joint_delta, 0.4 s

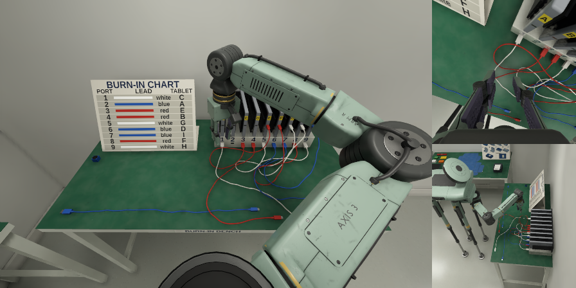R joints 59 105 -75 107 108 -98 26, 687 -20 965, 4 1 -100, 43 -90 1, 33. Torso joints 619. Base. Head 0 43. Camera 239 0 1353, 73 0 -69, 0 -100 0

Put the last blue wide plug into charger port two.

R403502507573516532526500 B500500500
